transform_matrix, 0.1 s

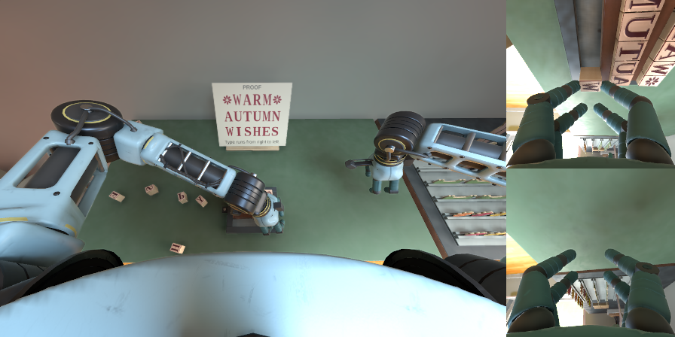R 342 -382 118, -4 -39 -92, 99 -12 1, 39, tips 18 -27 131, 19 27 131, -19 28 131, -19 -27 131. L 243 -70 60, -1 -39 -92, 100 -1 -1, 25, tips 18 20 131, 19 -21 131, -19 -12 128, -19 12 129. Base. Head 0 60. Camera 119 -2 585, 50 0 -87, 0 -100 0
right matrix: 0.114 0.993 -0.041 0.342 0.915 -0.121 -0.386 -0.382 -0.388 0.006 -0.922 0.118; gripper: 0.039; thumb: 0.018 -0.027 0.131; index: 0.019 0.027 0.131; middle: -0.019 0.028 0.131; ring: -0.019 -0.027 0.131
left matrix: 0.001 1.000 -0.010 0.243 0.922 -0.005 -0.387 -0.070 -0.387 -0.009 -0.922 0.060; gripper: 0.025; thumb: 0.018 0.020 0.131; index: 0.019 -0.021 0.131; middle: -0.019 -0.012 0.128; ring: -0.019 0.012 0.129
base: 0.000 0.000 0.000
head: -0.001 1.050

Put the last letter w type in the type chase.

right matrix: 0.114 0.993 -0.041 0.342 0.914 -0.121 -0.386 -0.382 -0.388 0.006 -0.922 0.118; index: 0.019 0.028 0.131; middle: -0.019 0.027 0.131
left matrix: 0.001 1.000 -0.009 0.243 0.922 -0.005 -0.387 -0.072 -0.387 -0.008 -0.922 0.052; gripper: 0.010; thumb: 0.018 0.014 0.129; index: 0.019 -0.011 0.128; ring: -0.019 0.012 0.128
head: 0.001 1.049
